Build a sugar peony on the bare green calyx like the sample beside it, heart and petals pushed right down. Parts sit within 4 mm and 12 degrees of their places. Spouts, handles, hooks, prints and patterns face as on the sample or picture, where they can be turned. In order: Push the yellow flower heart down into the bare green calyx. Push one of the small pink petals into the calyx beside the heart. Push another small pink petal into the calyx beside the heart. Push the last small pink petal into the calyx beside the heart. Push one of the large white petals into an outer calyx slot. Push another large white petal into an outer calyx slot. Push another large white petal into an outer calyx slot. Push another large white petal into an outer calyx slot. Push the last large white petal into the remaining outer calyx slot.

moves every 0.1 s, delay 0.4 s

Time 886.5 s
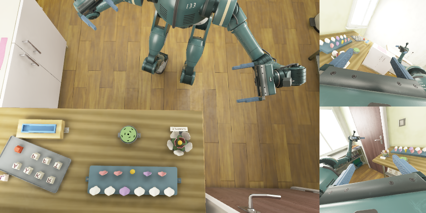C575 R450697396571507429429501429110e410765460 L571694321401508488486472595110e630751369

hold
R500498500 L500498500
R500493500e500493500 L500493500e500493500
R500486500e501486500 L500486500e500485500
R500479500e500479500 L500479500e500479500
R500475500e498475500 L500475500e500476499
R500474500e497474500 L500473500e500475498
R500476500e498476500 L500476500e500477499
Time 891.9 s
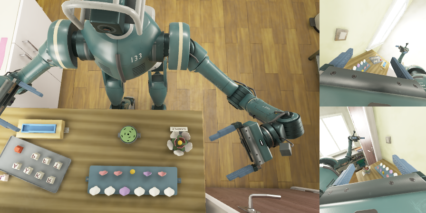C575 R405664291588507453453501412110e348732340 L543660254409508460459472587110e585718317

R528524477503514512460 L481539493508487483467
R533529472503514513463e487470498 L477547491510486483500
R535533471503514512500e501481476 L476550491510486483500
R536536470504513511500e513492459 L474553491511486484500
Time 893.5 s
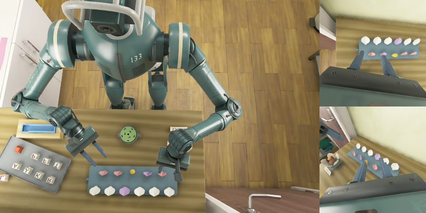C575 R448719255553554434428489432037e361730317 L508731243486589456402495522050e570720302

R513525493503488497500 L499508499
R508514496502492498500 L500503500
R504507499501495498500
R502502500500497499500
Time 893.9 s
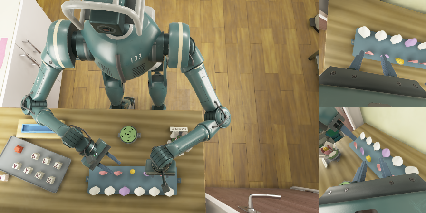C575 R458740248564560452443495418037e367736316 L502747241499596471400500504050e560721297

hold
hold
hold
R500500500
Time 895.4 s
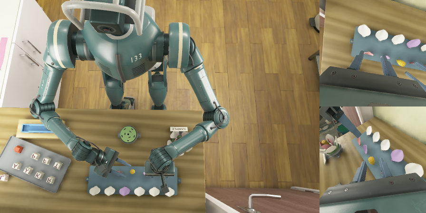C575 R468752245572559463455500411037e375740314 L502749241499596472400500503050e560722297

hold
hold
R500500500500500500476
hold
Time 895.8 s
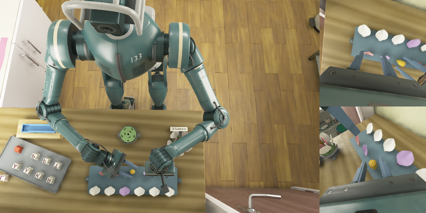C575 R474758243572559463455500411037e380742313 L502749241499596472400500503050e560722297

hold
hold
hold
hold
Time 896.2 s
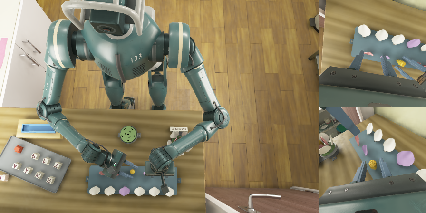C575 R474758243572559463455500411034e380742313 L502749241499596472400500503050e560722297

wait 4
R500499500
R500497500
R500491500
R499485500
R499478504
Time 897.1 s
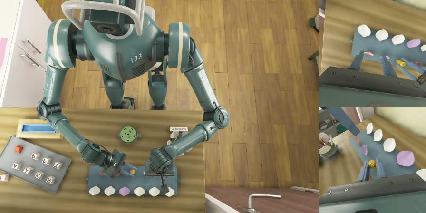C575 R474758243572559463455500411019e380742313 L502749241499596472400500503050e560722297

R498473511
R496474528
R493480544
R490488555
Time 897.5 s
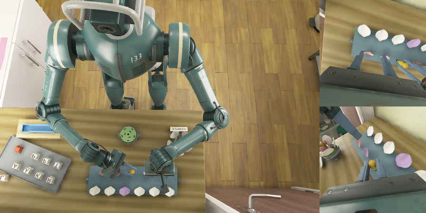C575 R474754243572559463455499411019e380741312 L502749241499596472400500503050e560722297

R489492560
R490497560
R492502555
R494509542
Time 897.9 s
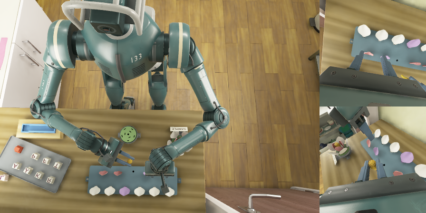C575 R472744257572559463454499411019e374740314 L502749241499596472400500503050e560722297

R496514527
R498512512
R499508504
R500505500
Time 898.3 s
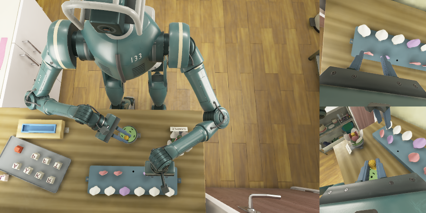C575 R468744283572558463454499411019e364743327 L502749241499596472400500503050e560722297

R501504499
R500503500
hold
R500501500
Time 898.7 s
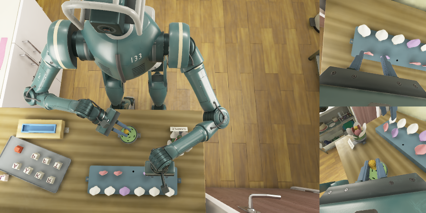C575 R468748286572559463455500411019e363744331 L502749241499596472400500503050e560722297

hold
hold
hold
hold
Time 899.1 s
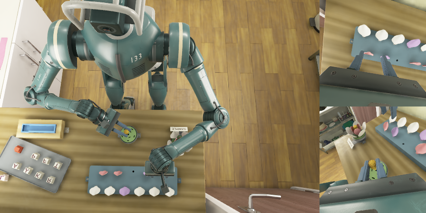C575 R468749286572559463455500411019e363744331 L502749241499596472400500503050e560722297

R500501500
R500504499
R500506499501500499500
R500505499
R499504499
R499503499
R500504500
R500505500
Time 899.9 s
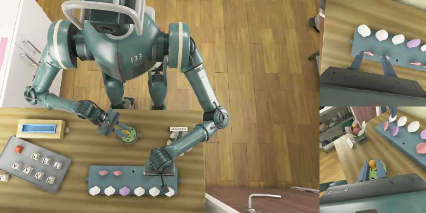C575 R468751285573558464455501411019e363745332 L502749241499596472400500503050e560722297

R500506500
R500506500
R500506500
R500506500
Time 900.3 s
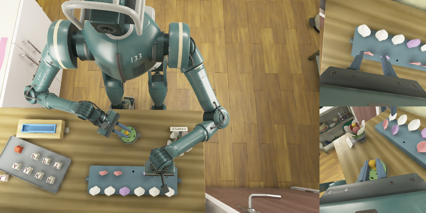C575 R468752285573558464455501411019e362745333 L502749241499596472400500503050e560722297

R500507500
R500506500
R500508500
R500510500
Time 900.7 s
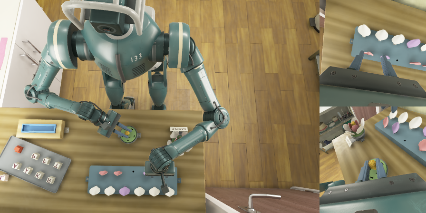C575 R468754285573558464455501411019e362746334 L502749241499596472400500503050e560722297

hold
hold
R500506500501500501500
R500502500500500500500
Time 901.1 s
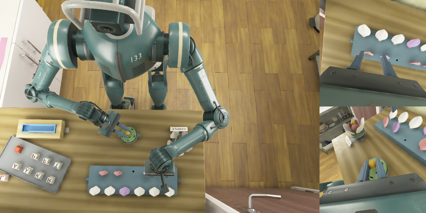C575 R468755285573557463455500411019e362746335 L501749241499596472400500503050e560722297

hold
R500502500501500501510
R500502500501500501505
R500500500500500500500
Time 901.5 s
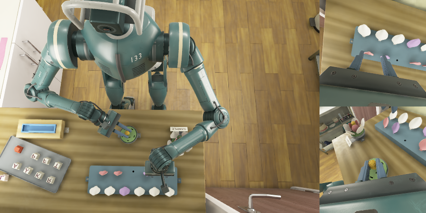C575 R468755285574556463455500411019e362746336 L502749241499596472400500503050e560722297

hold
hold
hold
hold
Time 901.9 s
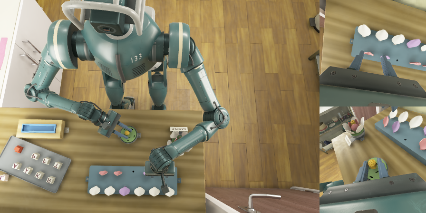C575 R468756285573557463455500411024e362746336 L502749241499596473400500503050e560722297

R501499500
R501496499
R500490499
R499483500
R500472500500501500500
R500461497501503501526e507490475
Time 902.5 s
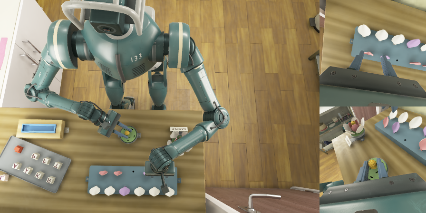C575 R468755285573557463455500411024e362746336 L502749241499596472400500503050e560722297

R497454490502509503500e515487464
R494453482503516506500e524484456
R491464468505523508500e532482454
R487479456507529509500e533481458
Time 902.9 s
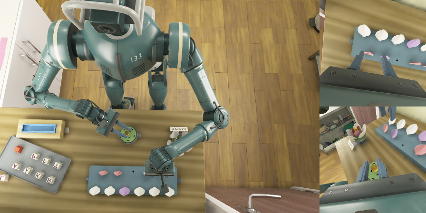C575 R468746285573557462454500411024e362745332 L501749241499596472400500503050e560722297

R485499449509533509500
R484515447510534508500e524485475
R487530452511534507500e516480479
R489538459512534506500e513477480
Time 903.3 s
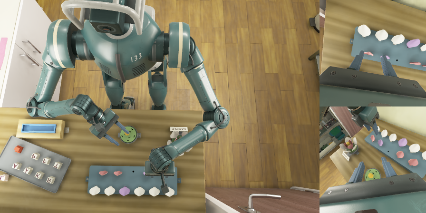C575 R463728272552567447428500431050e375736311 L502749241499596472400500503050e560722297

R493541469511531504500e514482484
R495539478509526502500e513489489
R497531486506518501500e509490492
R499522492504511500500e505491494
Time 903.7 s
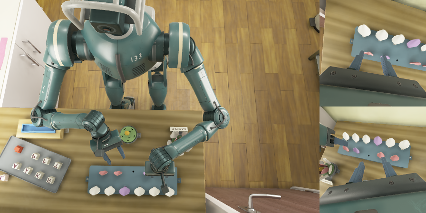C575 R458736254520578441405500468050e382730303 L502749241499596472400500503050e560722297

R500513496502505500500e501495497
R500507498
hold
hold
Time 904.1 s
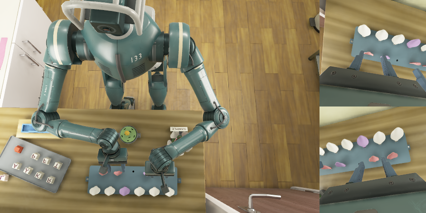C575 R456751245499586448400500502050e387723296 L502749241499596472400500503050e560722297

hold
hold
R500502499
R499505499
R499512497
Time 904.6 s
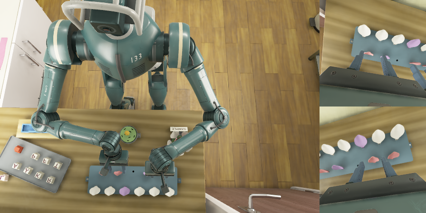C575 R456753245498586449400500503050e388723296 L502749241499596472400500503050e560722297

R499518494499500500500
R499519494
R499515495
R500509497
R501504498
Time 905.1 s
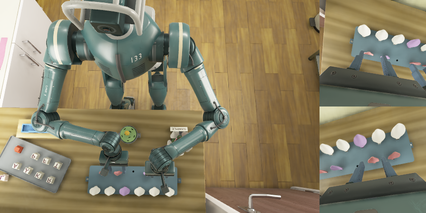C575 R456757244498586449400500503050e387725297 L502749241499596472400500503050e560722297

hold
R500500500
R500500500500500500480
hold
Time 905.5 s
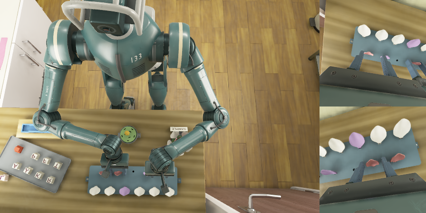C575 R456762242498585448400500503050e388726298 L502749241499596472400500503050e560722297

R500500500
hold
hold
hold
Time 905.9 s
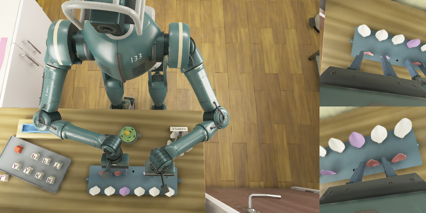C575 R456762242498585448400500503049e388726298 L502749241499596472400500503050e560722297

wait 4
R500499500
R500497500
R500491499
R500485499
R501478501500499500500
R503474506499497500500
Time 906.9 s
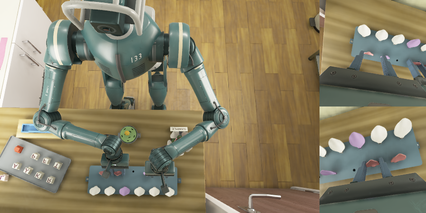C575 R456762242498585448400500503036e388726298 L502749241499596472400500503050e560722297

R508475521497493500500
R513480538496489500500
R516487550494484499500
R518493556493480498500
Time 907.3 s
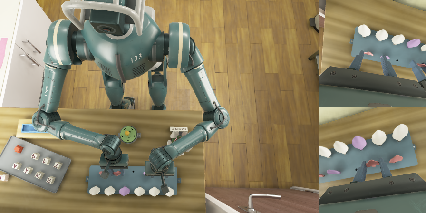C575 R456755242499585448400500502036e388723296 L502749241499596472400500503050e560722297

R517499557494481498500
R516503553495484499500
R512509540497489499500
R507513525499494499500
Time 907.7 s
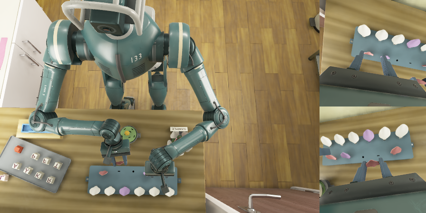C575 R461747255508582443401500487036e385723297 L502749241499596472400500503050e560722297

R503512512
R500508504500499500500
R500505500
R500504500
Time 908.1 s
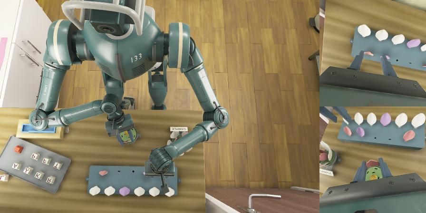C575 R468749278523577440407500464036e384728300 L502749241499596472400500503050e560722297

hold
R500502500
hold
hold
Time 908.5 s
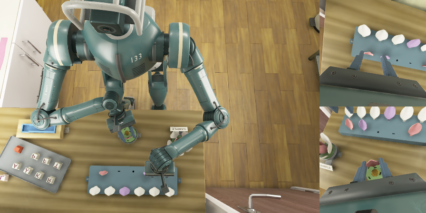C575 R469752280524577440407500462036e383729301 L502749241499596472400500503050e560722297

hold
hold
hold
R499501501
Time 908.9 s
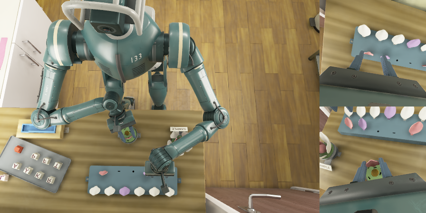C575 R469753280524577441407500462036e383729301 L502749241499596472400500503050e560722297

R498503502
R498504503
R499504502499501499500
R500503501
R500504500500500500500
R500505500
R500506500
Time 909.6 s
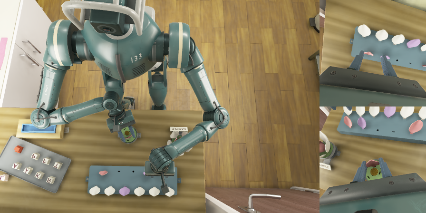C575 R468754281524577440407500462036e383730302 L502749241499596472400500503050e560722297

R500506500
R500506500
R499507500
R499507500
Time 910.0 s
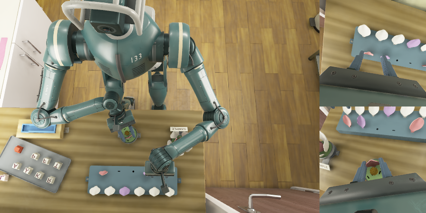C575 R468756281524576440407500463036e382731302 L502749241499596472400500503050e560722297

R500507500
R500507500
R500508500
R499509500
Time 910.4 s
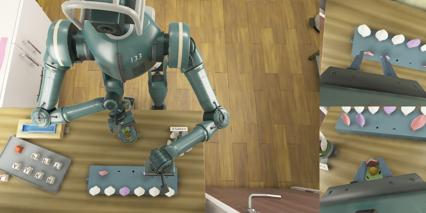C575 R468758281525576440407501463036e382732303 L502749241499596472400500503050e560722297

hold
hold
R500505500501500501500 L501502499
R500502500500500500500 L501504499
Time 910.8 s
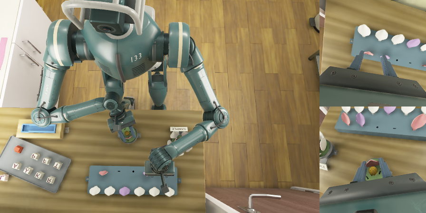C575 R468758281525575439407501463036e382732304 L501749241499596472400500503050e560722297

L503511500
R500502500501500500510 L505518501
R500502500501500500505 L505523501
L504524500
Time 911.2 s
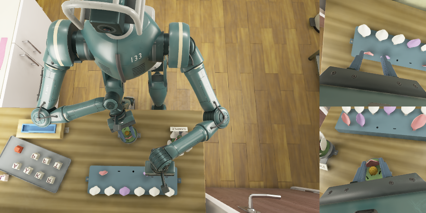C575 R468758281525575439407500463036e382732304 L502749241499596472400500503050e560722297

L503519499
R500499500 L502514499
R500498500 L500508499
R500496500 L500504499501501500479
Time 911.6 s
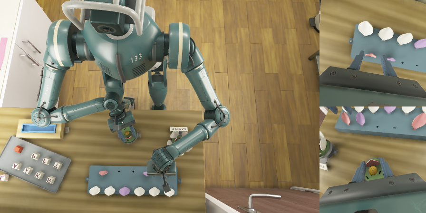C575 R468759281525575439407501463041e381733304 L503757241499596473400500503050e562725299

R500492500
R500486500 L500500500500500500500
R500480500e503487491
R500477500e504481488 L500500500
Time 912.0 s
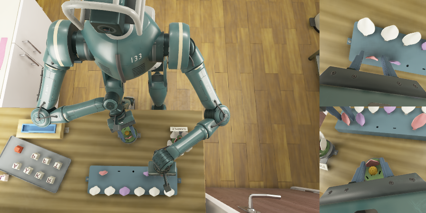C575 R468758281525575439407501463041e381732304 L504762241499596473400500503048e562727301

R500484500e504482490 L500500500500500500493
R500492500e501487493 L500500500500500500504
R500497499e501493497
Re500497499
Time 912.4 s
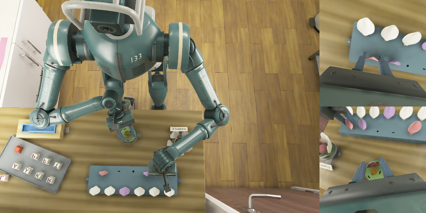C575 R468752281525575439407501463041e382730302 L504762241499596473400500503036e562727301

hold
hold
hold
hold
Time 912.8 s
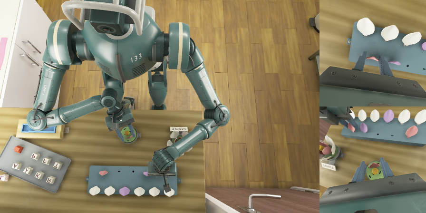C575 R468748281525575439407501463041e383724299 L504762241499596473400500503036e562727301

R499500499501501501509 L500499500
R498500498502503501500 L500497499
R495500493505505502500 L500493499
R490500488507507503500e499488495 L500488498
R484500479509509503500e493480495 L499479497500501500500
R478500471511511504500e489482497 L498470497500503500500
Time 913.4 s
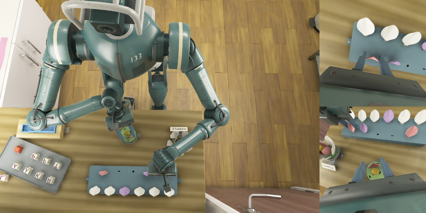C575 R468748281525576439407501463046e383724298 L504762241499596473400500503036e562727301

R473500464512512503500e487487501 L494461500499508500500
R469500460513512503500 L488456505499515500500e500478490
R467500457512512502500 L477457515498523501500e501474490
R468501458512511502500 L468464526497530501500e504474493
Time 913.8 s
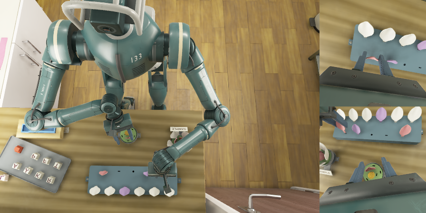C575 R464748276516582445404501473050e382719297 L504757240499596473400500504036e562725299

R472503462510509501500 L462474535497535501500e503480495
R477504468508508501500 L459485540498536502500e499490496
R483506477506506501500 L457493543498537502500e491500495
R490506485503503500500 L456496544498538503500
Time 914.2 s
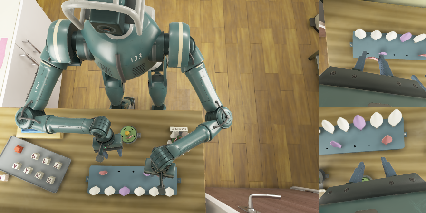C575 R451748259504591459400500490050e377714298 L499740242493596472403500525036e561716295

R495505493501501500500 L456500545498537503500
R498504497 L457503546499537504500
L459511544499536504500
L464520540500535503500
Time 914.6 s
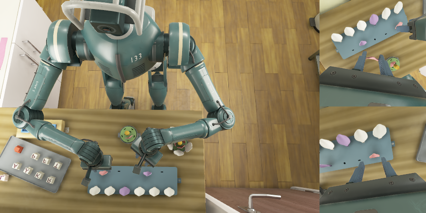C575 R440750246499596472400500502050e376712297 L482732259477594476429500570036e560711293

L474530531500530503500
L485536521500524503500
L495534511500515502500
L500528504500508501500
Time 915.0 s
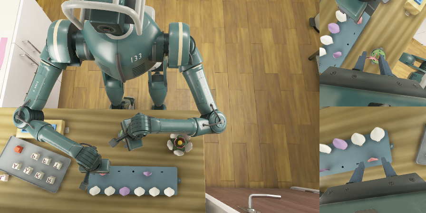C575 R439752244499596473400500503050e376712297 L462734281461592493481500598036e551716290

L502517500500503500500
L501508499
L500504500
L500503500
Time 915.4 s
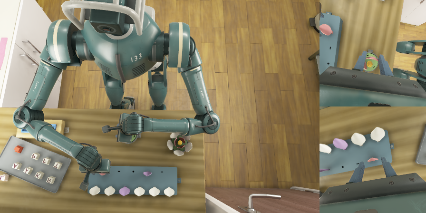C575 R439752244499596472400500503050e376712297 L457747289458591505511500599036e550723293

L500502500
L500502500
hold
hold
